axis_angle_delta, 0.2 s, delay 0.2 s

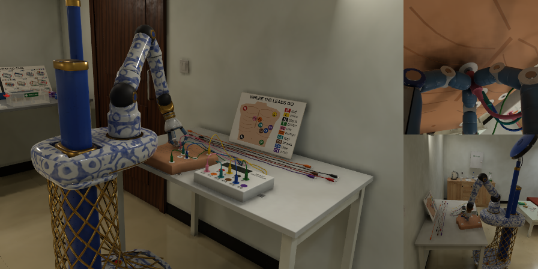R 378 -7 61, 6 -42 -90, 11 -90 43, 7, tips 0 -9 129, 12 6 132, -12 5 132. Base. Camera -760 -1255 614, 69 67 -28, 70 -71 3

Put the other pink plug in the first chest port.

position: 0.0 0.0 0.0; gripper: 1.4; thumb: 0.0 -0.4 0.0; index: 0.3 0.1 0.0; middle: -0.3 0.1 0.0
base: 0.0 0.0 0.0
